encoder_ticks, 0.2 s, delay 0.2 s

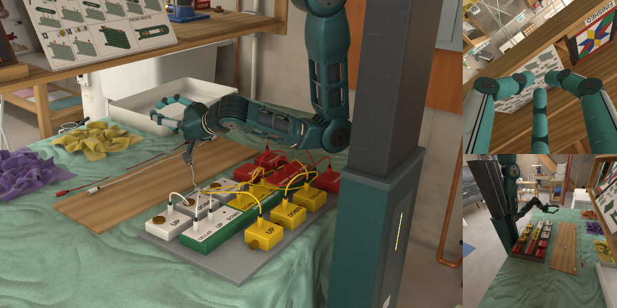R joints -53 -17 131 -50 -86 25, 427 145 1080, 99 11 3, -7 44 90, 15, tips 0 -16 152, 14 8 153, -14 8 153. Torso joints 765. Base. Camera -465 1075 1549, 53 -74 -42, -81 -59 2
1442,1855,3535,1477,1073,2335,15,0,-16,152,14,8,153,-14,8,153,765,0,0,2048

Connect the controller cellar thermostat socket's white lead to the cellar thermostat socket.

1580,1834,3526,1376,1132,2049,15,0,-16,152,14,8,153,-14,8,153,765,0,0,2048
